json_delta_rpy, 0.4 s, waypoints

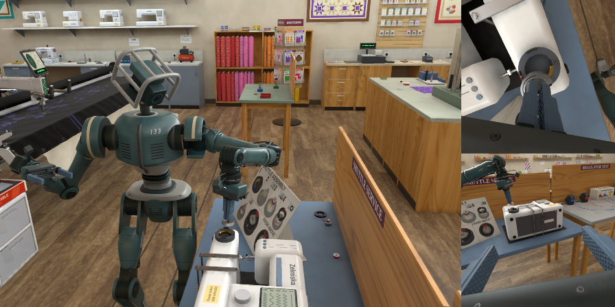R 333 -266 350, 44 90 -7, 89 -42 18, 110. L 444 373 269, 11 -6 -99, -62 -78 -2, 4. Base. Camera 1564 464 894, -94 -7 -34, -6 100 -2

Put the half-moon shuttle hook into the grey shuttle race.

{"right": {"position": {"x": -0.2, "y": 0.0, "z": 0.1}}, "left": {"position": {"x": 10.3, "y": -14.7, "z": -17.2}, "rotation": {"roll": -1.3, "pitch": 0.2, "yaw": -3.7}, "grip": 0.00}}
